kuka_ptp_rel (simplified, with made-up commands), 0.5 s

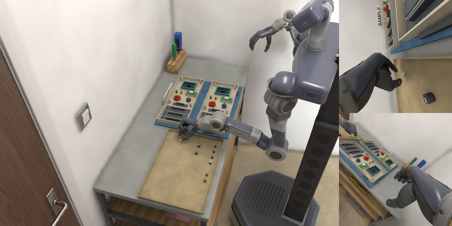R joints 89 47 -36 105 89 -108 -31, 353 -387 231, 11 22 -97, 84 50 21, 66, tips 14 6 125, 21 87 126, 4 87 125, -12 88 122, -28 89 109. L joints 53 -4 -44 108 1 -48 -62, 504 281 37, 43 56 -71, -81 58 -3, 11, tips 15 -29 124, 15 -65 126, 6 -43 74, -10 -40 66, -22 -39 60. Torso joints 589. Base. Camera -84 1281 1228, 41 -63 -66, -86 -51 -5

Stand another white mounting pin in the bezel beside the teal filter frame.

R: GRIP(66.2)
L: PTP_REL {A1 0.14, A2 -1.97, A3 1.58, A4 -2.17, A5 2.09, A6 3.49, A7 -4.15}
